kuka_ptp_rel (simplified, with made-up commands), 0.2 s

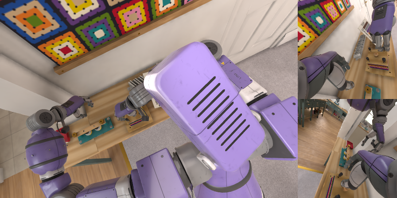R joints 116 -3 -87 100 70 -61 33, 356 247 212, 1 1 -100, 28 96 1, 38, tips 15 20 124, 26 72 126, 6 74 125, -10 40 65. L joints 99 86 -61 93 113 -74 -41, 460 414 253, 0 0 -100, -69 72 0, 39, tips 15 -19 125, 23 -74 125, 6 -74 125, -10 -40 66. Torso joints 426. Base. Camera 108 122 926, 37 0 -93, -40 -90 -16

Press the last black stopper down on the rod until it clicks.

R: PTP_REL {A1 3.25, A2 5.45, A3 1.94, A4 8.99, A5 2.29, A6 -2.03, A7 3.77}
R: GRIP(46.1)
R: SET_index({index_x -1.1, index_y 0.3, index_z -0.2})
L: PTP_REL {A1 0.07, A2 -0.01, A3 0.05, A4 -0.09, A5 0.03, A6 -0.10, A7 -0.05}
L: GRIP(39.3)
